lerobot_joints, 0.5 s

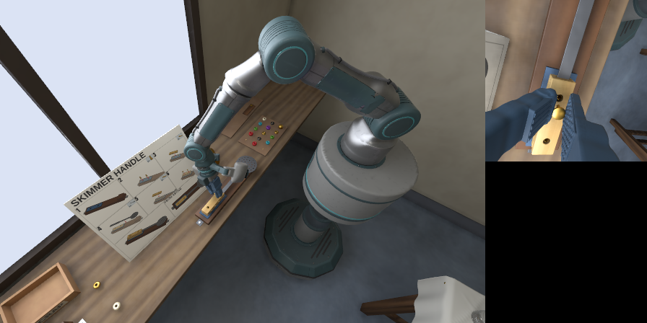R joints -46 56 94 15 43 -61, 367 412 71, -28 -3 -96, -96 -9 28, 12. Torso joints 278. Base. Camera 53 698 863, 35 -48 -81, -76 -64 5
{"j1.pos": -46.1, "j2.pos": 56.1, "j3.pos": 94.0, "j4.pos": 14.9, "j5.pos": 43.2, "j6.pos": -61.4, "grip.pos": 14, "t1.pos": 277.5, "forward.pos": 0.0, "left.pos": 0.0, "turn_left.pos": 0.0}

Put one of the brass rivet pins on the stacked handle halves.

{"j1.pos": -45.9, "j2.pos": 57.1, "j3.pos": 94.6, "j4.pos": 15.2, "j5.pos": 41.7, "j6.pos": -62.1, "grip.pos": 8, "t1.pos": 277.5, "forward.pos": 0.0, "left.pos": 0.0, "turn_left.pos": 0.0}
